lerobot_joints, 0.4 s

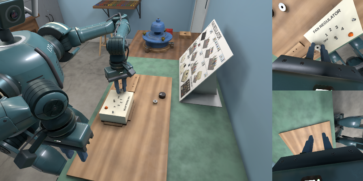R joints 135 61 -119 124 -67 88 -31, 350 -247 142, 0 0 -100, -100 2 0, 30. L joints 98 37 -89 118 99 -91 -151, 372 102 83, 0 -2 -100, -79 -61 1, 20. Torso joints 245. Base. Camera 560 -424 548, -17 74 -65, 98 20 -3
{"right_j1.pos": 134.9, "right_j2.pos": 61.1, "right_j3.pos": -118.7, "right_j4.pos": 124.4, "right_j5.pos": -66.6, "right_j6.pos": 88.2, "right_j7.pos": -31.2, "right_grip.pos": 28, "left_j1.pos": 98.0, "left_j2.pos": 36.8, "left_j3.pos": -88.8, "left_j4.pos": 117.9, "left_j5.pos": 98.8, "left_j6.pos": -91.4, "left_j7.pos": -151.0, "left_grip.pos": 19, "t1.pos": 244.6, "forward.pos": 0.0, "left.pos": 0.0, "turn_left.pos": 0.0}

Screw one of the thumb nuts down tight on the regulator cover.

{"right_j1.pos": 134.9, "right_j2.pos": 61.1, "right_j3.pos": -118.7, "right_j4.pos": 124.4, "right_j5.pos": -66.6, "right_j6.pos": 88.3, "right_j7.pos": -31.2, "right_grip.pos": 28, "left_j1.pos": 98.1, "left_j2.pos": 36.9, "left_j3.pos": -88.9, "left_j4.pos": 117.9, "left_j5.pos": 98.7, "left_j6.pos": -91.3, "left_j7.pos": -144.8, "left_grip.pos": 16, "t1.pos": 244.6, "forward.pos": -0.2, "left.pos": 0.0, "turn_left.pos": 0.0}
